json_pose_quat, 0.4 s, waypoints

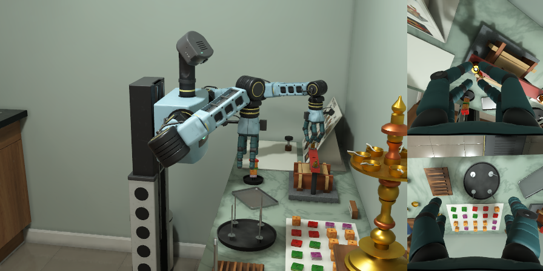R 319 -328 294, 0 0 -100, 0 100 0, 112, tips 19 -66 131, 19 66 131, -19 66 131, -19 -66 131. L 543 274 186, 0 0 -100, 47 -88 0, 9, tips 19 12 131, 19 -12 131, -19 -12 131, -19 12 131. Base. Camera 441 -1689 776, -18 94 -29, 98 19 0
{"right": {"position": [0.319, -0.328, 0.294], "rotation": [0.001, 0.000, -1.000, 0.000], "gripper": 0.112, "thumb": [0.019, -0.066, 0.131], "index": [0.019, 0.066, 0.131], "middle": [-0.019, 0.066, 0.131], "ring": [-0.019, -0.066, 0.131]}, "left": {"position": [0.543, 0.274, 0.186], "rotation": [0.001, -0.970, -0.241, 0.002], "gripper": 0.009, "thumb": [0.019, 0.012, 0.131], "index": [0.019, -0.012, 0.131], "middle": [-0.019, -0.012, 0.131], "ring": [-0.019, 0.012, 0.131]}, "base": [0.000, 0.000, 0.000]}

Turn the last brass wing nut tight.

{"left": {"rotation": [0.002, -0.727, -0.687, 0.001]}, "base": [0.000, 0.000, 0.001]}
